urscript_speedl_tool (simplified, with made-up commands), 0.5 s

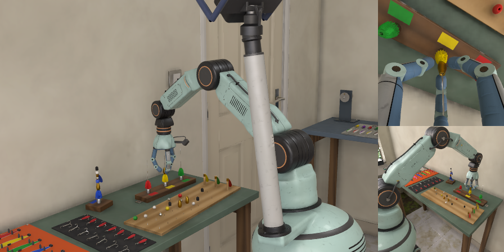R -112 586 1844, 0 100 -1, -64 -1 -77, 25, tips 0 -20 147, 18 10 147, -18 10 146. Base. Camera 679, -1 22 98, 100 2 0

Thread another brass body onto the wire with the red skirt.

speedl(in_tool([0.005, 0.005, -0.146, 0.00, 0.00, 0.01]), a=5)
rq_move(210)
set_thumb([0.000, 0.000, 0.000])
set_index([0.000, 0.000, 0.000])
set_middle([0.000, 0.000, 0.000])
set_base([0.000, 0.000, 0.000])
